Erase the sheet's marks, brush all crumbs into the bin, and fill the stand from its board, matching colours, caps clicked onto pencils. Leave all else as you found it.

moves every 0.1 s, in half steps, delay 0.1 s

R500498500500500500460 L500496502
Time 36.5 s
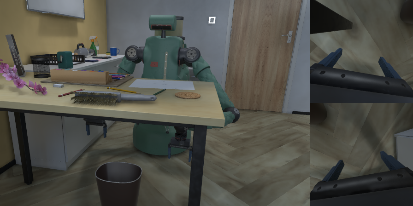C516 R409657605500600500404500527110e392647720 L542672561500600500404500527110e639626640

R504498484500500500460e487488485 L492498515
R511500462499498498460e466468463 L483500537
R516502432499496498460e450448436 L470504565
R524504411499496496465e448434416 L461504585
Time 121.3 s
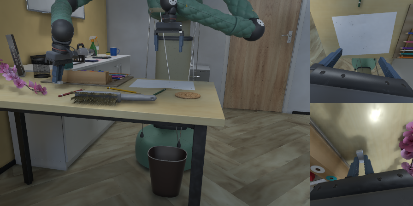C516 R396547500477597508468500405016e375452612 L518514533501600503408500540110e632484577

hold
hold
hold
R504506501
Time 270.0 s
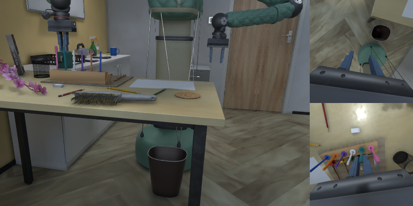C516 R399515520500600499402500517012e353436636 L588530580500600500402500518046e703450623

R501480515491500502500
R501466513
R502458509
R501460504500500500500
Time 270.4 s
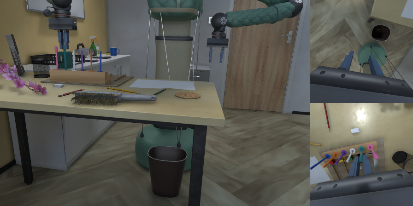C516 R399511522499600495402500517012e351433640 L588530580500600500402500518046e704450623

R501470502
R500482502
R500492502502500500500
hold
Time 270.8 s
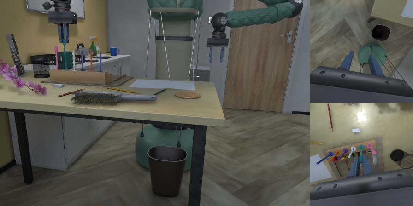C516 R399506522499600495402500517012e350432640 L588530580500600500402500518046e704450623

R501498502
R501500502
R501516502
R502532500
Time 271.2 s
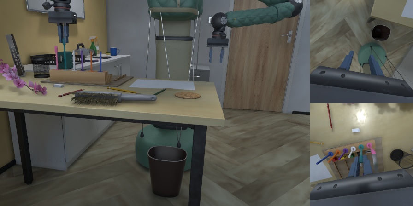C516 R399507522499600495402500517012e351432640 L588530580500600500402500518046e704450623

R500540500
R500532500500500500511
R500516502
R501504502
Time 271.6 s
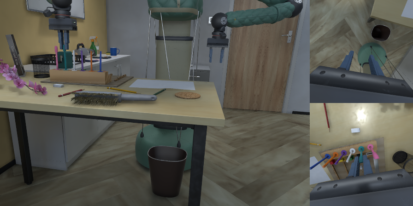C516 R399514522499600495402500517012e352435639 L588530580500600500402500518046e704450623

hold
hold
hold
R506490528
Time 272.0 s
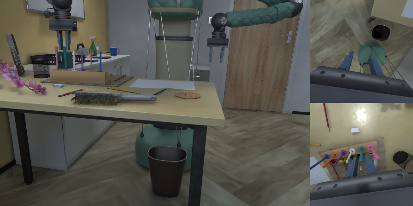C516 R399514522499600495402500517023e352435639 L588530580500600500402500518046e704450623

R511486556500500500503e483484529
R517500582e479484544
R525520594502500500500e482492547
R532544598502500499500
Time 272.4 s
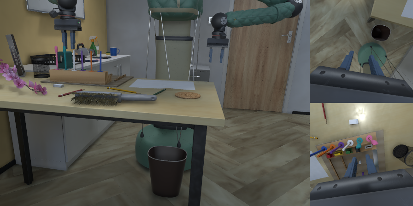C516 R403515536499600496402500517026e348432649 L588530580500600500402500518046e704450623

R536558589504500499500
R536578571504500499500
R534588545504500499500
R523584522504500499500
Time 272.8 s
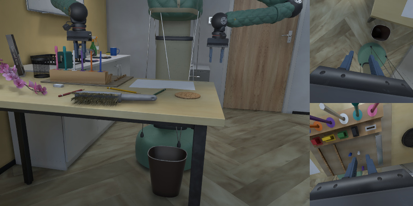C516 R410530551499600498402500517026e348436655 L588530580500600500402500518046e704450623

R516570512
R505538503
hold
hold
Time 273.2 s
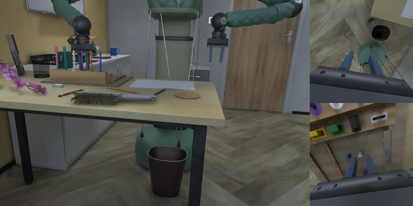C516 R412540552500600500402500517026e350441654 L588530580500600500402500518046e704450623

hold
R500516500
R500534500e512516484
R500538500
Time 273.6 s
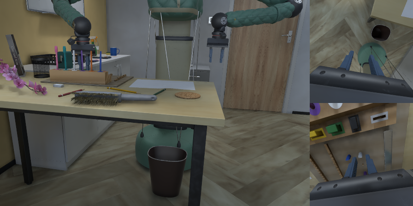C516 R411543552500600500402500517026e351442653 L588530580500600500402500518046e704450623

R500526500
R501516502
hold
hold
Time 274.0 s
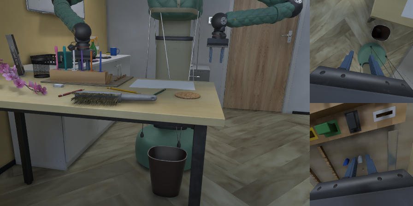C516 R411548552500600500402500517026e352444652 L588530580500600500402500518046e704450623

R501496502500500500474
hold
hold
hold
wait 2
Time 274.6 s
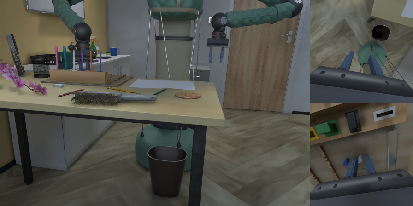C516 R412548552500600500402500517013e352444652 L588530580500600500402500518046e704450623

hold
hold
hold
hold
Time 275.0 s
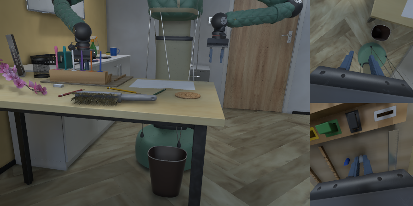C516 R412548552500600500402500517012e352444652 L588530580500600500402500518046e704450623

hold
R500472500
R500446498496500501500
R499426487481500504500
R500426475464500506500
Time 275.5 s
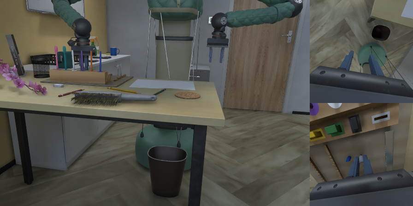C516 R411541551499600497402500517013e351442653 L588530580500600500402500518046e704450623

R499430469455500508500
R502438467453500507500
R500442467451500507500
R500442467451500507500e491488529
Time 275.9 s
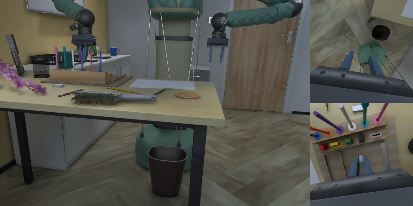C516 R411527544494593463402500518012e346436662 L588530580500600500402500518046e704450623

R500442467451500509500e494494525
R500440465451500509500
R499440461453500509500
R499442452455500508500
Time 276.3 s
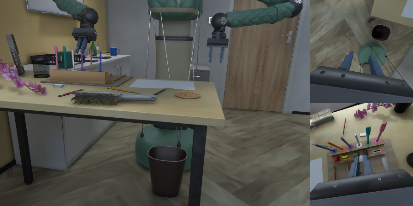C516 R411515536488575435402500517012e345435668 L588530580500600500402500518046e704450623

R495460445470500505500
R493480445485500503500
R494494464
hold
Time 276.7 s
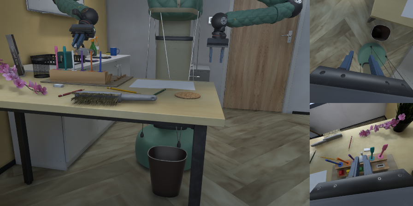C516 R410510526487565425402500517012e347439666 L588530580500600500402500518046e703450623

R500496500
hold
hold
R500504500
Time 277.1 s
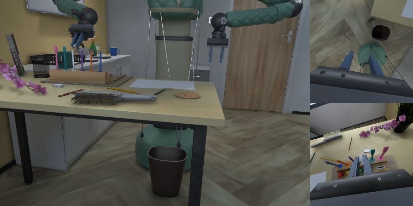C516 R410510526487564425402500518012e347439666 L588530580500600500402500518046e704450623

R500510500
R499510498
R499504498
R498500493
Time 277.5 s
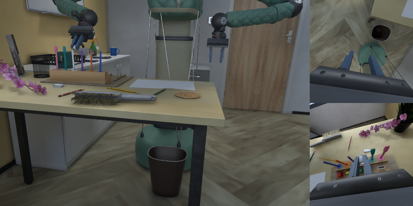C516 R409512525487565425402500518012e348440666 L588530580500600500402500518046e704450623

R498496489e504502483
R497496485
R496496485
R495498486
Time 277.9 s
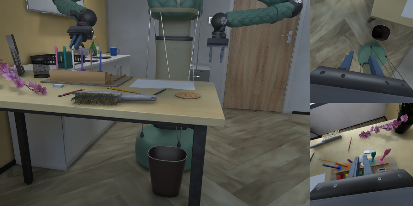C516 R408512522487565425402500518012e348440663 L588530580500600500402500518046e703450623

R497498487502500500500
R500498492515500497500
R501496494530500495500
R501494496539500493500
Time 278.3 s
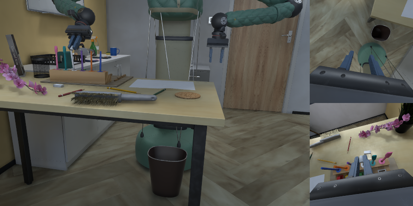C516 R408512519488572432402500518012e348439659 L588530580500600500402500518046e704450623

R501494496541500493500
R501496496541500493500
R501496496541500493500
R502496499541500493500e513492439
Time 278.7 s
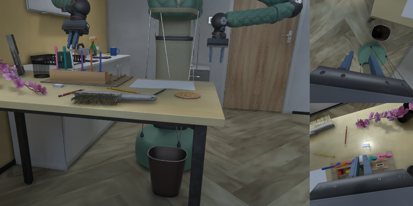C516 R408512518492589455402500518012e349436649 L588530580500600500402500518046e703450623

R502496499541500493500
R499496496541500493500
R501496496541500493500
R500496498539500493500
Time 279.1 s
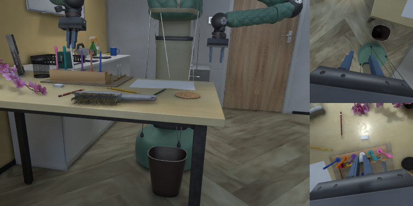C516 R408512517497598482402500517012e352435638 L588530580500600500402500518046e704450623

R500498498536500494500
R501502502
R503506505502500500500
hold
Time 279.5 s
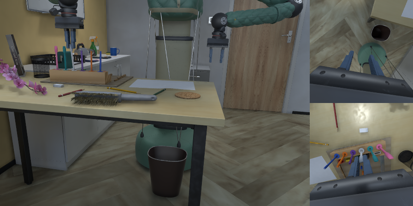C516 R408513517499600497402500517012e355436632 L588530580500600500402500518046e704450623

R501500506
hold
hold
R500498500
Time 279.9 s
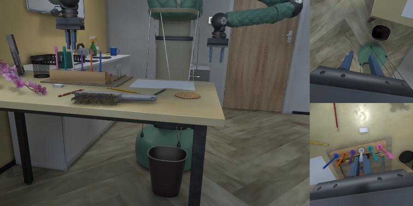C516 R409513518499600496402500517012e355436632 L588530580500600500402500518046e704450623

hold
R501498504502500500500
R502502509506500499500
R504508509506500499500
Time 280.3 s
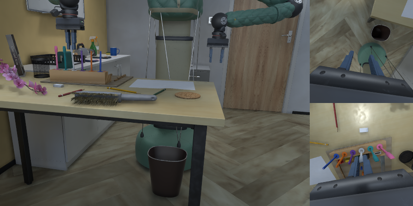C516 R409513518499600498402500517012e355436632 L588530580500600500402500518046e704450623

R504514507504500499500
R502518507
R501522506
R499526504
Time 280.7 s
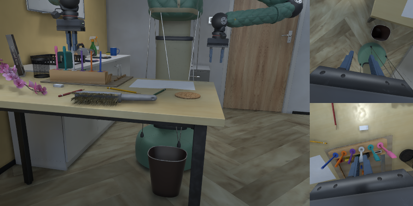C516 R409515519500600500402500517012e356437632 L588530581500600500402500518046e704450623

R500528502
R497530503
hold
R498518508
